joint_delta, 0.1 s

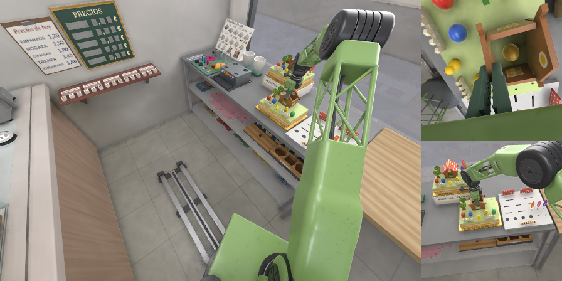R joints -11 54 73 0 53 -52, 1022 190 109, 0 0 -100, 89 -45 0, 6. Torso joints 665. Camera 5 230 761, 54 29 -79, 47 -88 0

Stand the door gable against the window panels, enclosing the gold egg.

R500504502499493501498
